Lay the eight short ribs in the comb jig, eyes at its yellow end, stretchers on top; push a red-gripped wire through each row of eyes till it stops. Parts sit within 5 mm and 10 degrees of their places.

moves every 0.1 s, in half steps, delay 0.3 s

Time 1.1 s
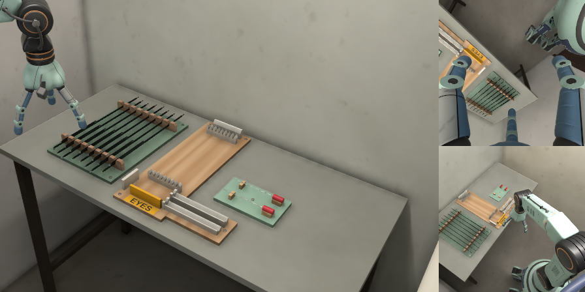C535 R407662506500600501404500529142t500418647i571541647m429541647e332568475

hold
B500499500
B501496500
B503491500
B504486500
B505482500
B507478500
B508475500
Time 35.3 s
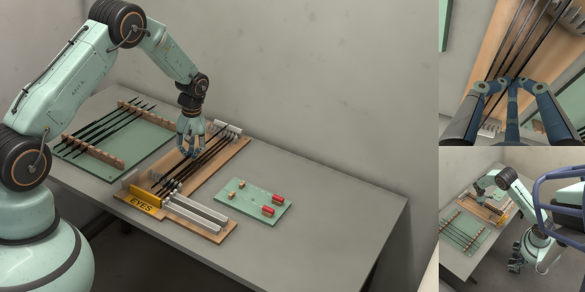C535 R489734572500600501417500556000t500490647i505505646m494505645e447610525

Rt500492500i510504501m490504502
R501498498t500493501i510504502m490504502
R501498498i504502501m496502501
Rt500495501
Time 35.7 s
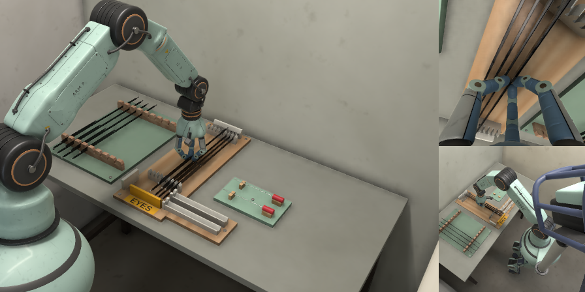C535 R489736572500600501417500556008t500486646i510506645m490506645e447612526

Rt500497501i499500500
Rt500501500
hold
R500498500t500502500
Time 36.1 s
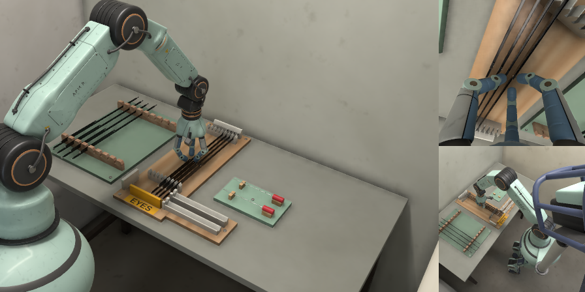C535 R489736572500600501417500556022t500480647i516509646m484509647e447612526

R500488500
R497476503t500501500
R483466511
R464464520
R441476535
R424492545
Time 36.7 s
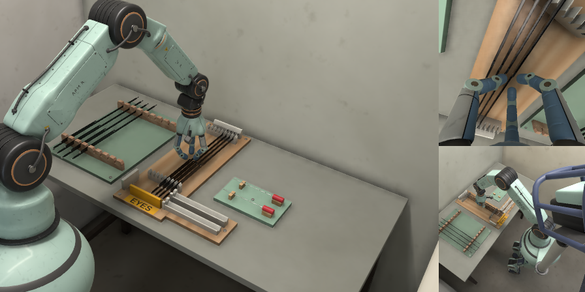C535 R488733572500600501417500556020t500482647i515509646m484509647e446610525

R413498552
R411498551
R411498551
R411500551
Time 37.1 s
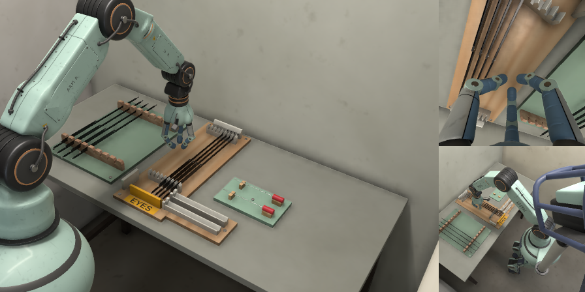C535 R476728579500600501417500556020t500482647i515509646m484509647e439606527

R413500552
R410498553
R411498551
R414500550
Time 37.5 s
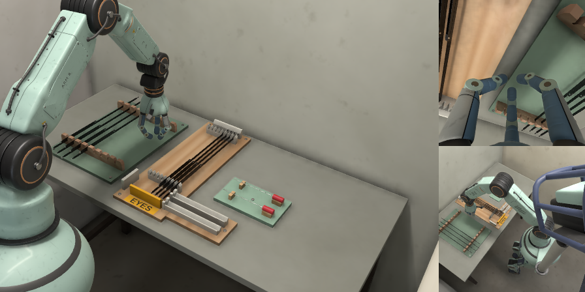C535 R457728590500600500417500556020t500482647i515509646m484509647e429606533

R416500549
R422502545
R441510535
R461522523
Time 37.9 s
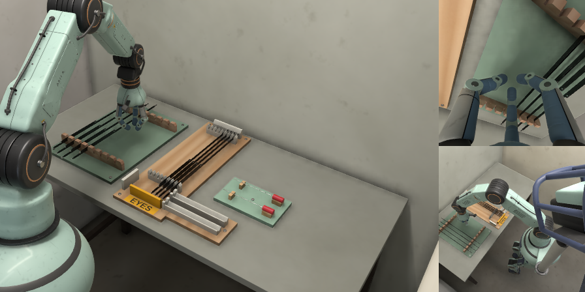C535 R437727602500600500417500556020t500482647i515509646m484509647e420609538

R480532512
R492540503
R497538501
R500530500
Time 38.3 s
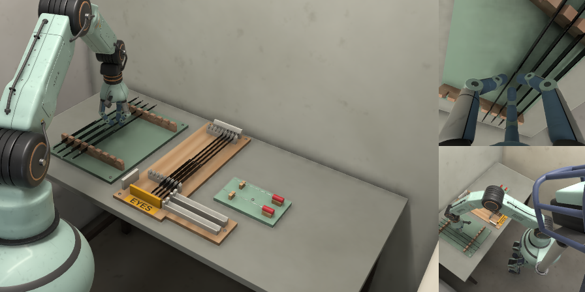C535 R424730610500600500417500556020t500482647i515509646m484509647e413613542

R500516500
hold
hold
hold
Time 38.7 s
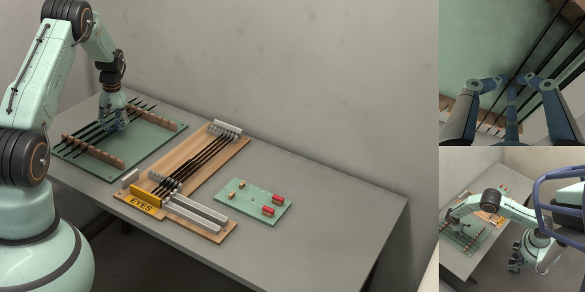C535 R423738610500600500417500556020t500482647i515509646m484509647e413618545

Rt500505500i496498500m505497500
hold
Rt500505500i496497500m505497500
Rt500505500i496497500m505497500
Rt500505500i496497500m505497500
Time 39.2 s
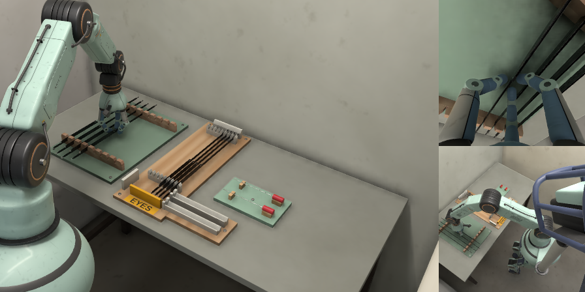C535 R423738610500600500417500556018t500484647i515509647m485509647e413619545

Rt500500499i495497500m506497500
Rt500499499i500500499m506496499
Rt500508496i493496495m508495494
Rt500515494i487492491m514491490
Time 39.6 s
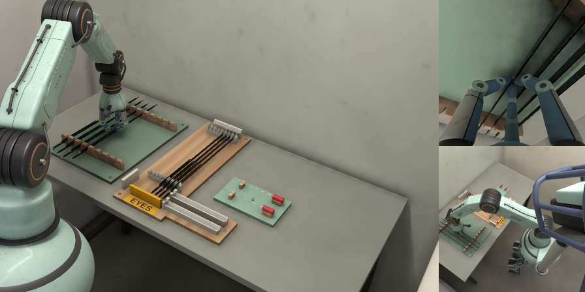C535 R423738610500600500417500556007t500489647i510506647m490506648e413619545

Rt500518491i482489488m518489486
R500494500m517489487
R500484500i484490489
R503466499
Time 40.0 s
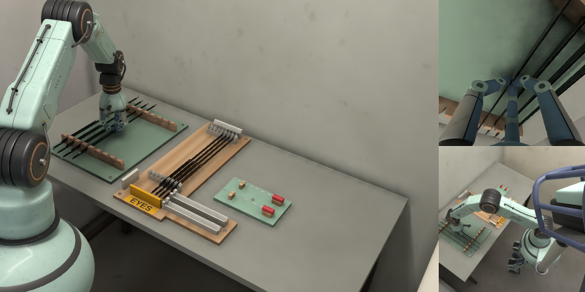C535 R423738610500600500417500556002t500489647i507505645m495505646e413619545

R508450497
R522450487
R542464476
R563482465
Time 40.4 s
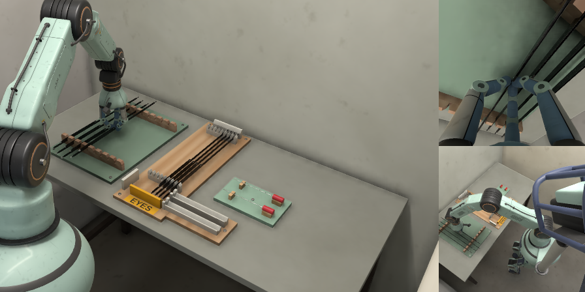C535 R423734610500600501417500556000t500490647i506505645m495505646e413616544

R580494454
R589500449500498500500
R591500448
R589500449500500500500
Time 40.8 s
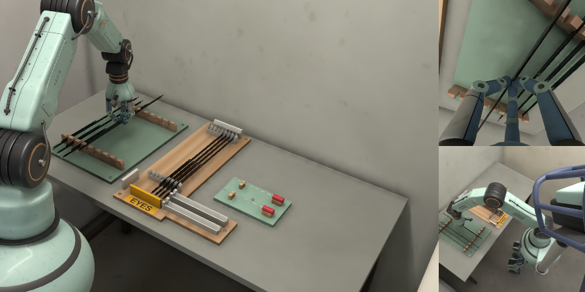C535 R432726605500600501417500556000t500490647i506505645m495505646e417609539

R589500449
R590500447
R589500449
R591502450
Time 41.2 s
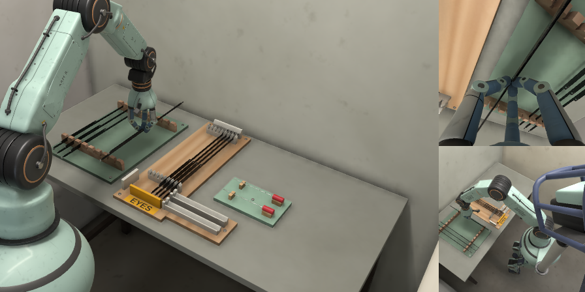C535 R451726594499600501417499555000t500490647i506505645m495505646e427606533

R589502449
R578504455
R561510464
R539518477
